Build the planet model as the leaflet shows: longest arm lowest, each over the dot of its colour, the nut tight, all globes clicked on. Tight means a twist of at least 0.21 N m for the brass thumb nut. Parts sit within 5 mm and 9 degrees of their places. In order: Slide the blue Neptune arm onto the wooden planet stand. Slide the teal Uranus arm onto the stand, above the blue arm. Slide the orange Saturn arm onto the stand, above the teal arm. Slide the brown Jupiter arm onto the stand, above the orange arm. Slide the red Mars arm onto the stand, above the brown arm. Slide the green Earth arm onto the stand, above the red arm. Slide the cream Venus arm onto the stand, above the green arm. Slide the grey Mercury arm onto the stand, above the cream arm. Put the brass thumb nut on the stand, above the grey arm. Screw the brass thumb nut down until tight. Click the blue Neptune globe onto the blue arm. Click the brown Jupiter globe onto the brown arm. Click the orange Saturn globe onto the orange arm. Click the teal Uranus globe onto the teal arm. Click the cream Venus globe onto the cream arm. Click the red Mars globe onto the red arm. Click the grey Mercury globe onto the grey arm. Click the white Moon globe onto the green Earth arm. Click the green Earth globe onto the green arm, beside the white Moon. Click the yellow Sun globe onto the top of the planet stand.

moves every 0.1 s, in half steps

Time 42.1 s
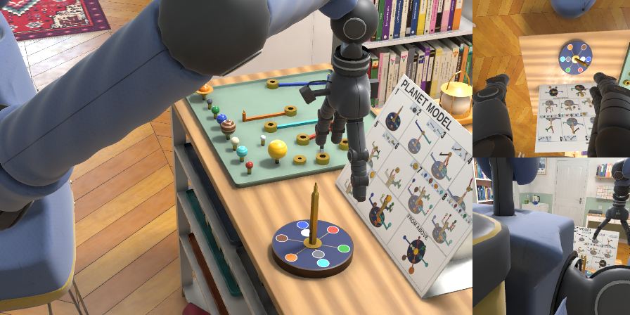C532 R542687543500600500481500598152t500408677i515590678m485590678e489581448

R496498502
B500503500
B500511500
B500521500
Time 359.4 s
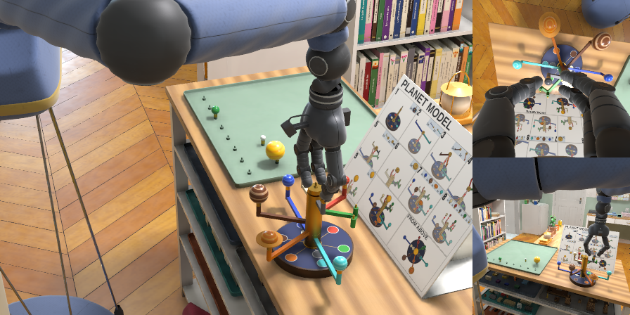C532 R536712561500600502464498593031t500473676i515526678m485526678e466600482

R499522494
R498512501
hold
hold
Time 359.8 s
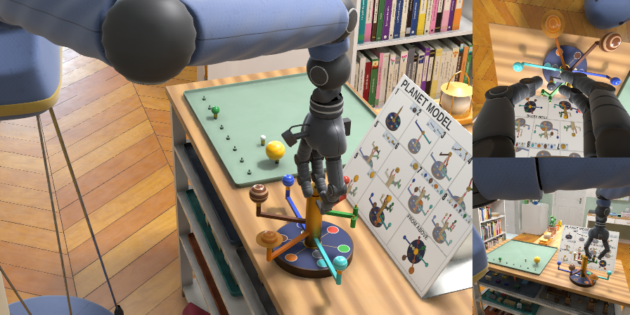C532 R536716560500600500464500593031t500473676i515526678m485526678e467600483

hold
R498498501
hold
hold
R497496504
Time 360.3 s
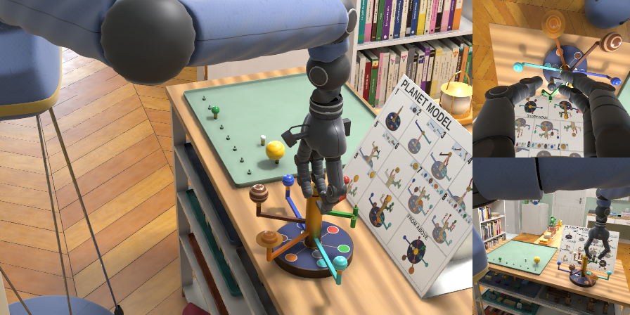C532 R536716560500600500464500593031t500473676i515526678m485526678e467600483

hold
R499496503
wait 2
R496496502
Rt500504500i500495500m500495500
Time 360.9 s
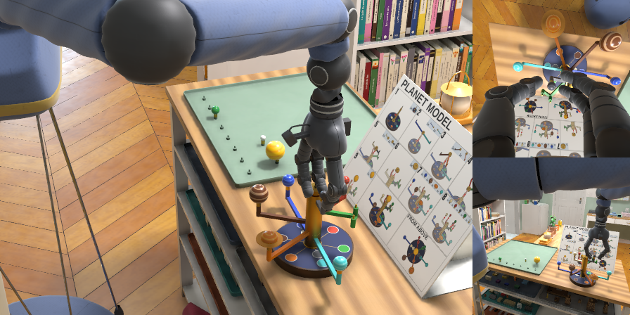C532 R536716560500600500464500593031t500473676i515526678m485526678e467600483

hold
Rt500504500i500495500m500495500
Rt500504500i500495500m500495500
Rt500504500i500495500m500495500
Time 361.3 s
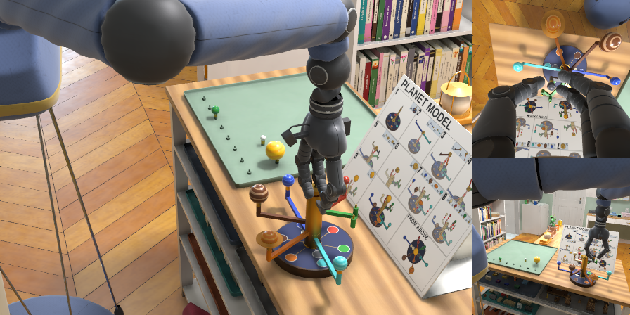C532 R536716560500600500464500593021t500477676i515521678m485520678e467600483

Rt500504500i500495500m500495500
Rt500504500i500495500m500495500
Rt500504500i500495500m500495500
Rt500504501i500495500m500500499
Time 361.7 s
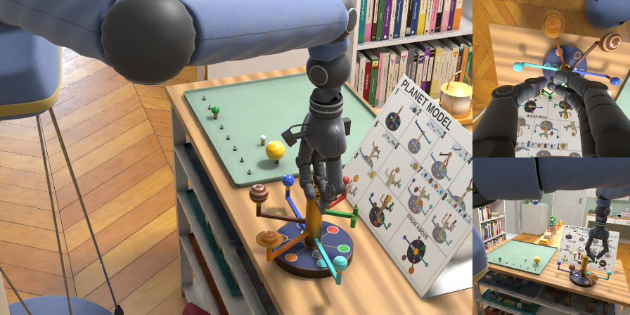C532 R536716560500600500464500593011t500482676i515515678m485516679e467600483

Rt500499500i500495500m500500499
Rt500499500i500495500
Rt500501500i500498500
Rt500506499i500498499m500497499
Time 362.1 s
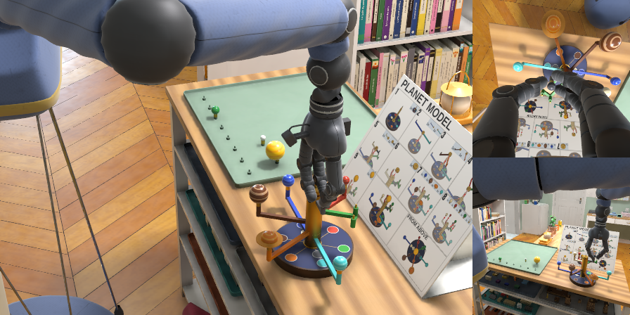C532 R536716560500600500464500593009t500482677i515509678m485517678e467600483

Rt500508497i500498498m500495498
Rt500505498i500499499m500496499
Rt500505498i500499499m500495498
R497494504m500495499
R497490504
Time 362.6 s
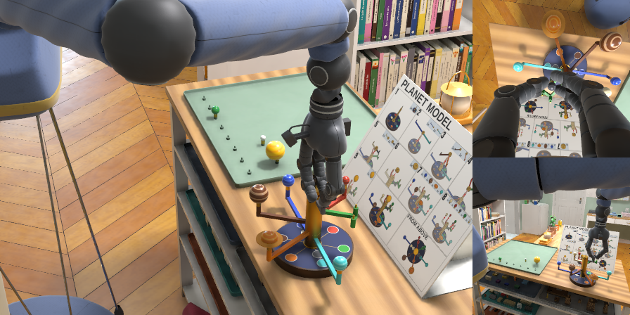C532 R536716560500600500464500593005t500484676i515507677m485516678e467600483

Rt500506498i500499500m500494498
hold
R496492502t500508497i500498499m500493497
Rt500509497i500497499m500492497
Rt500510496m500491497
